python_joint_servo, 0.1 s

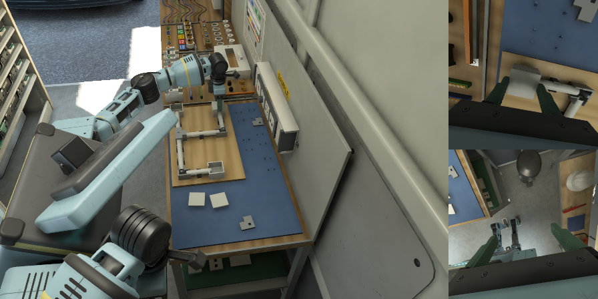R joints 28 130 49 114 -37 102 -130, 328 -280 339, 0 0 -100, 0 -100 0, 110. L joints 127 62 -86 51 86 -96 -11, 558 621 73, 1 1 -100, 1 -100 -1, 58. Torso joints 300. Base. Camera 417 -559 1009, 10 69 -72, 99 -14 1
right.servo_j([0.484, 2.267, 0.847, 1.984, -0.641, 1.774, -2.272])
right.gripper.move(0.110)
left.servo_j([2.218, 1.079, -1.499, 0.882, 1.508, -1.674, -0.188])
left.gripper.move(0.058)
torso.move(0.300)
base.move(0.000, 0.000, 0.000)

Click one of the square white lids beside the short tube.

right.servo_j([0.477, 2.277, 0.849, 1.976, -0.639, 1.772, -2.274])
left.servo_j([2.187, 1.073, -1.502, 0.866, 1.521, -1.650, -0.196])
left.gripper.move(0.047)
